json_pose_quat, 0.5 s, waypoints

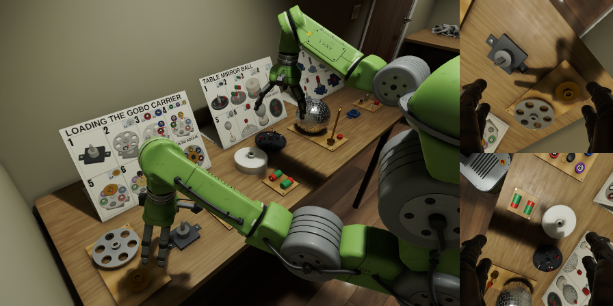R 633 79 268, 0 2 -100, 65 76 1, 126, tips 18 -74 147, 18 74 147, -18 74 147, -18 -74 147. L 395 516 124, 14 10 -99, -90 43 -8, 126, tips 18 74 147, 18 -74 147, -18 -74 147, -18 74 147. Base. Camera -61 517 699, 74 -29 -61, -35 -94 2
{"right": {"position": [0.633, 0.079, 0.268], "rotation": [0.005, -0.346, -0.938, -0.007], "gripper": 0.126, "thumb": [0.018, -0.074, 0.147], "index": [0.018, 0.074, 0.147], "middle": [-0.018, 0.074, 0.147], "ring": [-0.018, -0.074, 0.147]}, "left": {"position": [0.395, 0.516, 0.124], "rotation": [0.086, -0.534, 0.841, 0.006], "gripper": 0.126, "thumb": [0.018, 0.074, 0.147], "index": [0.018, -0.074, 0.147], "middle": [-0.018, -0.074, 0.147], "ring": [-0.018, 0.074, 0.147]}, "base": [0.000, 0.000, 0.000]}

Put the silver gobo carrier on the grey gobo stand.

{"left": {"position": [0.407, 0.512, 0.121], "rotation": [0.118, -0.119, 0.983, 0.068]}}
